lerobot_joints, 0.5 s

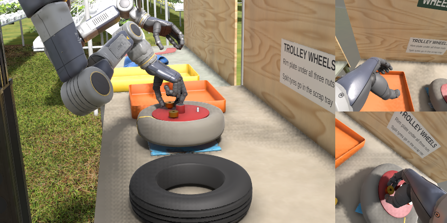R joints 31 30 -90 106 -4 -90 68, 415 -26 109, 0 1 -100, 100 -8 0, 24, tips 15 27 124, 23 66 125, 6 66 125, -10 41 66, -21 39 59. L joints 95 30 -68 109 65 -71 18, 462 296 239, 23 -64 -73, -96 -28 -6, 63, tips 15 -8 124, 21 -86 125, 4 -86 125, -12 -87 122, -28 -89 109. Torso joints 717. Base. Camera 285 -1257 457, 9 95 -29, 99 -11 -3
{"right_j1.pos": 31.0, "right_j2.pos": 29.6, "right_j3.pos": -90.0, "right_j4.pos": 106.3, "right_j5.pos": -4.2, "right_j6.pos": -90.3, "right_j7.pos": 67.7, "right_grip.pos": 25, "right_thumb_x.pos": 15.0, "right_thumb_y.pos": 26.8, "right_thumb_z.pos": 123.8, "right_index_x.pos": 23.4, "right_index_y.pos": 66.1, "right_index_z.pos": 125.2, "right_middle_x.pos": 5.9, "right_middle_y.pos": 66.4, "right_middle_z.pos": 124.8, "right_ring_x.pos": -9.7, "right_ring_y.pos": 40.6, "right_ring_z.pos": 66.1, "right_little_x.pos": -21.2, "right_little_y.pos": 39.4, "right_little_z.pos": 59.4, "left_j1.pos": 95.4, "left_j2.pos": 29.9, "left_j3.pos": -68.2, "left_j4.pos": 108.8, "left_j5.pos": 65.4, "left_j6.pos": -70.7, "left_j7.pos": 17.7, "left_grip.pos": 66, "left_thumb_x.pos": 14.8, "left_thumb_y.pos": -7.6, "left_thumb_z.pos": 124.4, "left_index_x.pos": 21.0, "left_index_y.pos": -86.1, "left_index_z.pos": 125.5, "left_middle_x.pos": 4.2, "left_middle_y.pos": -86.0, "left_middle_z.pos": 125.0, "left_ring_x.pos": -12.4, "left_ring_y.pos": -87.3, "left_ring_z.pos": 121.5, "left_little_x.pos": -28.0, "left_little_y.pos": -88.7, "left_little_z.pos": 109.4, "t1.pos": 716.6, "forward.pos": 0.0, "left.pos": 0.0, "turn_left.pos": 0.0}

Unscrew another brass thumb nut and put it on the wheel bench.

{"right_j1.pos": 47.3, "right_j2.pos": 47.3, "right_j3.pos": -101.9, "right_j4.pos": 107.3, "right_j5.pos": 30.6, "right_j6.pos": -59.2, "right_j7.pos": 26.0, "right_grip.pos": 5, "right_thumb_x.pos": 18.2, "right_thumb_y.pos": 56.2, "right_thumb_z.pos": 113.3, "right_index_x.pos": 21.6, "right_index_y.pos": 51.1, "right_index_z.pos": 120.5, "right_middle_x.pos": 5.9, "right_middle_y.pos": 52.7, "right_middle_z.pos": 119.7, "right_ring_x.pos": -9.7, "right_ring_y.pos": 40.8, "right_ring_z.pos": 63.2, "right_little_x.pos": -20.3, "right_little_y.pos": 39.0, "right_little_z.pos": 57.0, "left_j1.pos": 95.4, "left_j2.pos": 30.0, "left_j3.pos": -68.2, "left_j4.pos": 108.7, "left_j5.pos": 65.5, "left_j6.pos": -70.7, "left_j7.pos": 17.7, "left_grip.pos": 66, "left_thumb_x.pos": 15.1, "left_thumb_y.pos": -7.4, "left_thumb_z.pos": 124.3, "left_index_x.pos": 21.0, "left_index_y.pos": -86.0, "left_index_z.pos": 125.4, "left_middle_x.pos": 4.2, "left_middle_y.pos": -85.7, "left_middle_z.pos": 125.0, "left_ring_x.pos": -12.4, "left_ring_y.pos": -87.4, "left_ring_z.pos": 121.5, "left_little_x.pos": -28.0, "left_little_y.pos": -88.7, "left_little_z.pos": 109.5, "t1.pos": 716.3, "forward.pos": 0.0, "left.pos": 0.0, "turn_left.pos": 0.0}
